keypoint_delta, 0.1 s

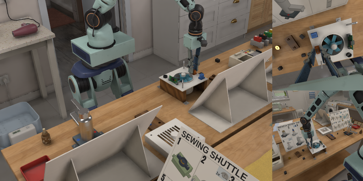R 243 818 1464, 0 100 0, -81 0 -59, 22. Base. Camera 921, -3 54 84, 100 5 0

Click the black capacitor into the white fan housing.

R497476497
